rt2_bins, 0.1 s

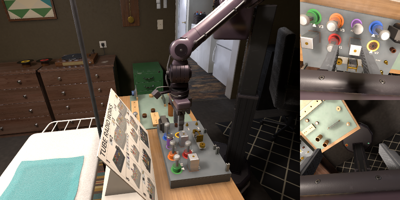R 436 88 574, 0 0 -100, 0 -100 0, 110. L 183 655 172, 0 0 -100, 54 -84 0, 42. Base. Camera 41 1250 595, 35 -81 -46, -93 -38 -5

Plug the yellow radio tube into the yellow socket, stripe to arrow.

0 128 128 128 128 128 128 0 147 118 127 128 128 139 157 128 128 128
